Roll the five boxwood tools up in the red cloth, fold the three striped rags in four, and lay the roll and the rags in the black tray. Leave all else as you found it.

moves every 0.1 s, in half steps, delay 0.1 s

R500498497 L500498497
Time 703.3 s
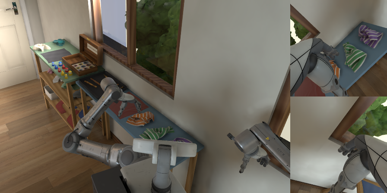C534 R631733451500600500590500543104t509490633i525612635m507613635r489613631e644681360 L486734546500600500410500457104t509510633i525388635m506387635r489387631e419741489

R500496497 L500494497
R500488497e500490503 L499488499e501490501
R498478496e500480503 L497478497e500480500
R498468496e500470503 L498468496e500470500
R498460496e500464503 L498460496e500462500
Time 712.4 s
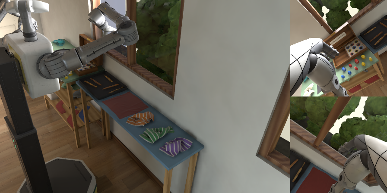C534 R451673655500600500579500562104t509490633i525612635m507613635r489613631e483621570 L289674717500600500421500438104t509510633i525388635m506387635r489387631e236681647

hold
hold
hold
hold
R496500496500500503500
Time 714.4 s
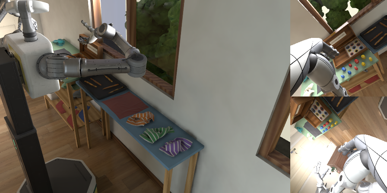C534 R409646651430468563467594512104t509490633i525612635m507613635r489613631e496656547 L289674717501600499421500438104t509510633i525388635m506387635r489387631e236682647

R615446503469548644500e482630442
R631478503480546632500
R642512497479546623500
R652548485478546622500
R655588469473546618500e429644445
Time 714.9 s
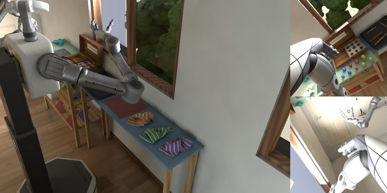C534 R445639654519458589404510525104t509490633i525612635m506613635r489613631e491687531 L289674717501600499421500438104t509510633i525388635m506387635r489387631e236682647

R647626454469546617500e417638440
R627658439466546614500e410624439
R602678424464544607500e404612436
R578688409462542600500e400598432
R556688392461542589500e399580430
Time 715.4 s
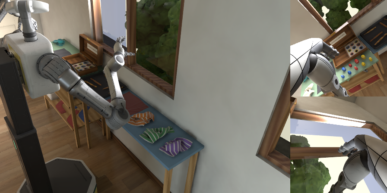C534 R481679640560531573449444565104t509490633i525612635m506613635r489613631e472718514 L289674717501600499421500438104t509510633i525388635m506387635r489387631e236682647

R535680379461542580500e402564429
R515668372460540572500e405550432
R496654368461538565500e408538435
R481636371464534559500e416528438
R470616377466530553500e423522445
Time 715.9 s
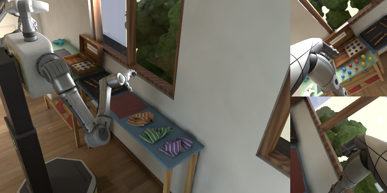C534 R485725607539585535511458590104t509490633i525612635m506613635r489613631e447733495 L289674717501600499421500438104t509510633i525388635m506387635r489387631e236681647

R462598386470526546500e429514450
R458582396473522540500e436508457
R461566409475518534500e445504465
R463550424479514527500e457502473
R470536441484510521500e468500479
